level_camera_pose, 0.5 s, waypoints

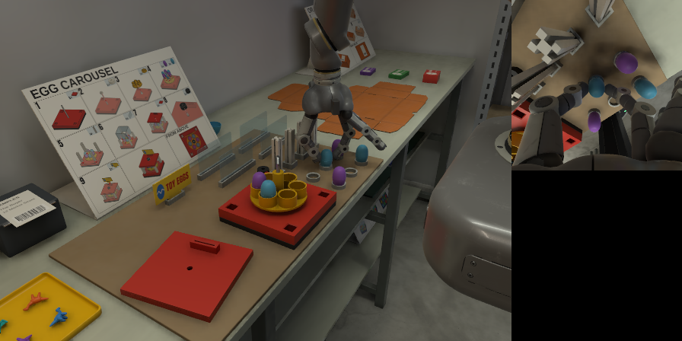R 151 463 922, 3 100 1, 98 -3 18, 26, tips 0 -26 176, 30 124 157, 0 23 178, -30 125 157. Base. Camera 1314, -2 48 88, 100 4 0
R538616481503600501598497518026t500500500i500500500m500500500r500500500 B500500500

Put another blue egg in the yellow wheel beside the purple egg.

R537611480503600501598497518009t500506498i500485512m500490497r500485512
